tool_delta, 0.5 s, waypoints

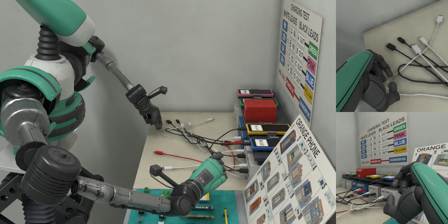R 112 590 1067, 21 41 89, 71 -69 15, 6, tips 17 31 106, 18 62 108, 6 43 74, -10 40 66, -21 39 60. L -43 694 1589, 35 93 -8, -7 -6 -100, 4, tips 17 -33 106, 18 -61 108, 7 -43 73, -10 -40 66, -22 -39 60. Base. Camera 714, -1 36 93, 100 2 0

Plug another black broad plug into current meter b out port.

R500500500499500500501i500500500m500500500r500500500l500500500 L562554527485501553501t500500500i500500500m500500500r500500499l500500500 B500500500
